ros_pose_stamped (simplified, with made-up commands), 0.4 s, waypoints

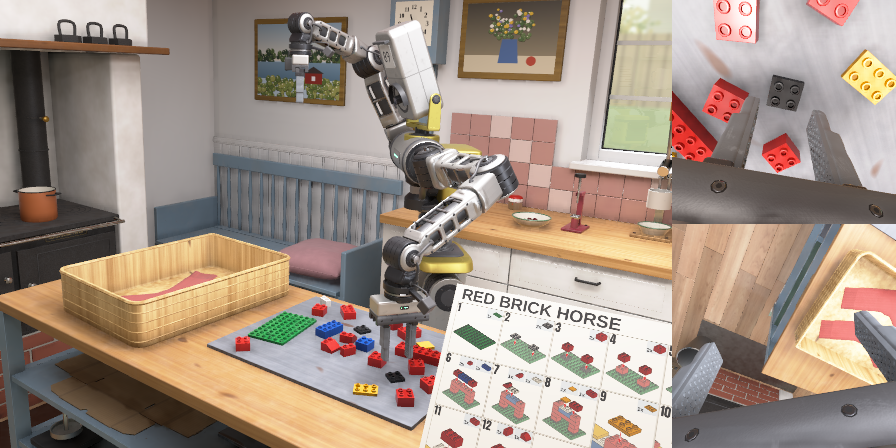R 399 -63 536, 0 0 -100, 0 100 0, 110. L 191 657 67, 0 0 -100, 97 24 0, 41. Base. Camera 393 1793 618, -6 -97 -24, -100 5 3
right_pose: {position: {x: 0.3988, y: -0.0632, z: 0.5361}, orientation: {x: 0.000, y: 1.000, z: 0.001, w: 0.000}}
right_gripper: {position: 0.1100}
left_pose: {position: {x: 0.1914, y: 0.6567, z: 0.0672}, orientation: {x: -0.615, y: -0.789, z: 0.001, w: 0.002}}
left_gripper: {position: 0.0410}
base: {forward: 0.0000, left: 0.0000, turn_left: 0.000}

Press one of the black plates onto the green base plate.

right_pose: {position: {x: 0.3986, y: -0.0634, z: 0.5362}, orientation: {x: 0.000, y: 1.000, z: 0.001, w: 0.001}}
left_pose: {position: {x: 0.1920, y: 0.6567, z: 0.0558}, orientation: {x: -0.615, y: -0.788, z: 0.000, w: 0.002}}
base: {forward: -0.0002, left: -0.0001, turn_left: 0.000}
